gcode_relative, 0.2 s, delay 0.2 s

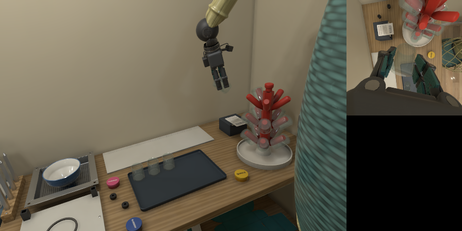R 654 -345 373, -7 -28 -96, -74 66 -14, 50. Camera 72 430 673, 70 -58 -42, -67 -74 -9

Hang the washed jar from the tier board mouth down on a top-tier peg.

G91 G1 X-18.5 Y-13.5 Z-10.4 A2.1 B-0.1 C-3.0 S40.7
